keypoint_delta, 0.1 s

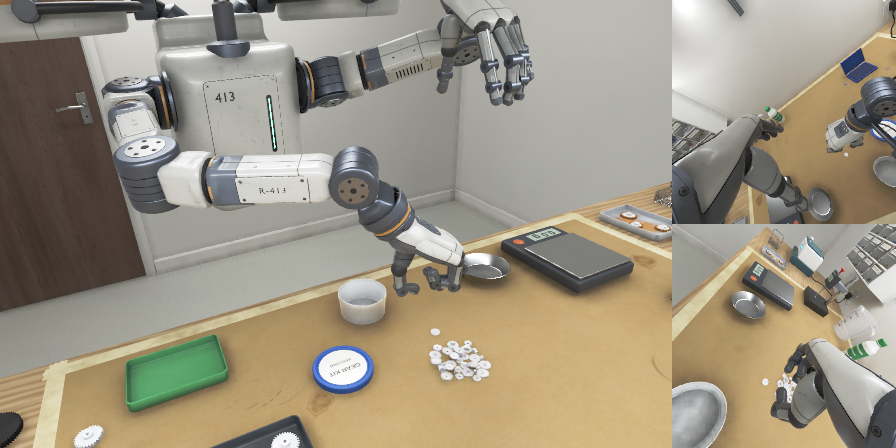R 110 371 537, -1 100 0, 99 1 17, 13, tips 17 27 107, 17 66 108, 6 43 74, -10 40 66, -21 39 59. L 173 100 616, 0 100 0, -41 0 91, 96, tips 15 12 123, 21 -106 124, 4 -106 125, -13 -107 122, -28 -104 102. Camera 444, -3 42 91, 100 6 0

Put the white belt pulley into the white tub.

R508532502506499497496499499t500500500i499500500m500500499r500500500l500500500
